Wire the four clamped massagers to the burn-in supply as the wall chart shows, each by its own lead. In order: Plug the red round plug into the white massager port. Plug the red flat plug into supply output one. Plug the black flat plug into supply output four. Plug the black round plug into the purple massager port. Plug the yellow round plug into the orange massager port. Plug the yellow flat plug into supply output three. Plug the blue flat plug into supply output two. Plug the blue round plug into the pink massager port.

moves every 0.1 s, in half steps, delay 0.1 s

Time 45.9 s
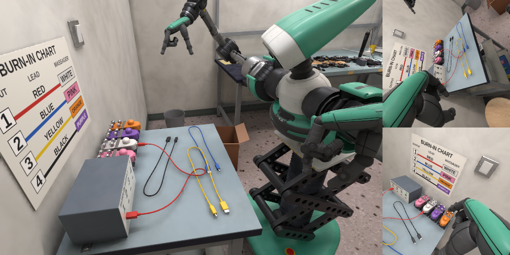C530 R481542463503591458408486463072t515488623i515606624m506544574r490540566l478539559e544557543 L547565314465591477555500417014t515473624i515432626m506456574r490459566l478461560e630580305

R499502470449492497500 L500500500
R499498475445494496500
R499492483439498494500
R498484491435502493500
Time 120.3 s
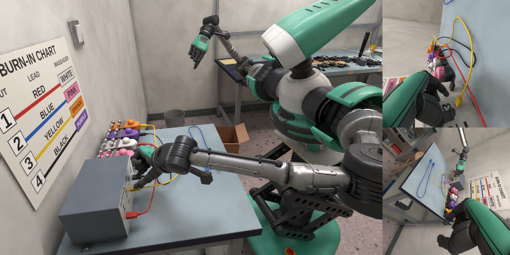C530 R500565509458591505488500401011t515528624i515566626m507543574r490540566l479539559e571582555 L456607361431572494509500400014t515474624i515432626m506457574r490460566l479461559e567566312

L528486504500490500500e526474489
L545478509500480500500t500501500
L554476516498474499500
L556480523498468499500
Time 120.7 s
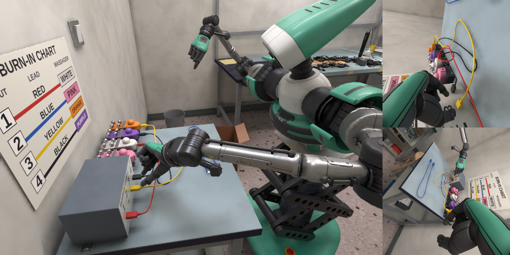C530 R500565509458591505488500401011t515528624i515566626m507543574r490540566l479539559e571582554 L464603362432572485521500402015t515475624i515432626m506457574r490460566l479461559e574559310

L552488528498464499500e531450501
L550494534501460498500e516476501
L551498540501454498500e499496502
L549500544500448500500e481498509
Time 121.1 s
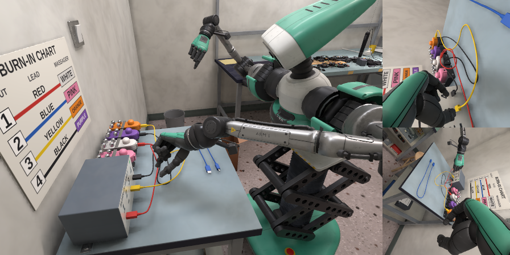C530 R501565509458591505488500401011t515528624i515566626m507543574r490540566l479539559e571582555 L474602368439572467546499411015t515475624i515432626m506457574r490460566l479461559e578553310

L549498546499444502500e464484523
L551496547499442502500
L553500547500442500500
L551500547498444499500
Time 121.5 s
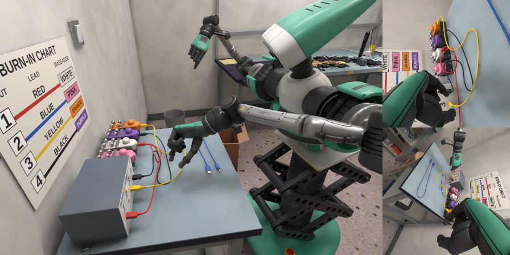C530 R501565509458591505488500401011t515528624i515566626m507543574r490540566l479539559e571581555 L485601376455571446577500436015t515475624i515432626m506457574r490460566l479461559e570549316

L551500545498444499500e429460575
L551500545498444499500e430460586
L551500547498442499500e434458595
L551500545499442498500e440464601
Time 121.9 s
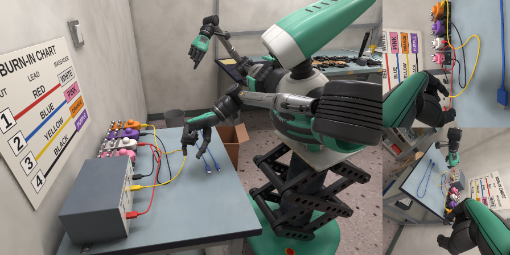C530 R500565509458591505488500401011t515528624i515566626m507543574r490540566l479539559e571582554 L495601383475571434593501465015t515475624i515432626m506457574r490460566l479461559e559544327

L549504544499444498500e447476599
L545516539499448498500e457482594
L533532529499454498500e464492585
L522540517499464498500e471504562
